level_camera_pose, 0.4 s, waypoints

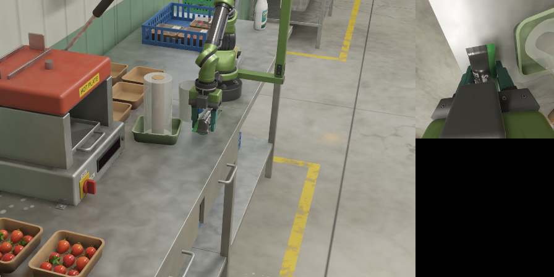R 27 882 1760, 0 100 0, -96 0 27, 50. Camera 938, 2 47 88, 100 -4 0
R507721690500600500404500527050

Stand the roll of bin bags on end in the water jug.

R505689695469594488416479551040
